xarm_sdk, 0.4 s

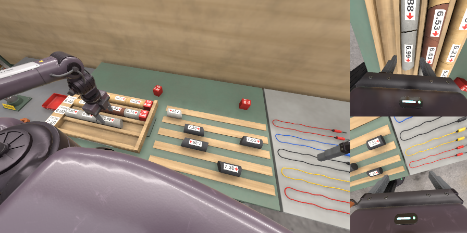R 408 -368 257, 0 0 -100, -1 -100 0, 110. L 301 499 98, 0 0 -100, 99 16 0, 63. Base. Head 26 57. Camera 116 31 654, 49 24 -84, 43 -90 0
right.set_servo_cartesian([407.5, -367.6, 257.5, 180.0, -0.1, -0.4])
right.set_gripper_position(850)
left.set_servo_cartesian([301.1, 499.0, 97.8, 180.0, 0.0, 99.3])
left.set_gripper_position(486)
base.move(0.0, 0.0, 0.0)
head.move(25.8, 56.9)

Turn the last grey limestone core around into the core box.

right.set_servo_cartesian([408.4, -367.4, 257.3, 180.0, 0.0, -0.4])
left.set_servo_cartesian([327.2, 465.0, 102.6, 180.0, 0.1, 77.5])
